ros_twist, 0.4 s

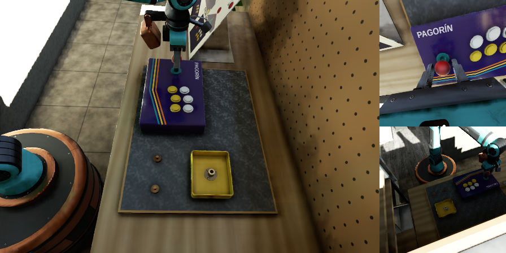R 743 27 115, 0 0 -100, -30 -95 0, 44. Camera 539 -540 600, 25 50 -83, 93 -35 8

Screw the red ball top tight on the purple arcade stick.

twist: {linear: {x: 0.001, y: 0.000, z: -0.002}, angular: {x: -0.02, y: 0.00, z: 0.01}}
gripper: {position: 0.024}
